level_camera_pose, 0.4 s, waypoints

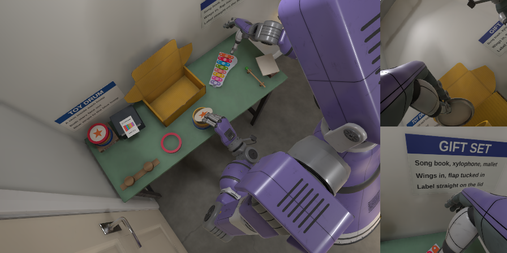R 90 892 671, -50 87 0, -16 -9 98, 96, tips 15 -15 121, 21 109 122, 4 109 124, -12 110 120. L -3 947 346, -69 36 62, 20 93 -32, 0, tips 14 -36 125, 22 -48 125, 4 -50 125, -13 -48 122. Base. Camera 1065, -8 95 31, 100 8 0
R523723418450587500484491598096t500500500i500500500m500500500r500500500 L499737337431536562520593468000t500500500i500500500m500500500r500500500 B500500500

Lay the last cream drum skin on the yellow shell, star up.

Rr500499500 L498737337431538561522592468000t501484495i498507497m500501499r501503499
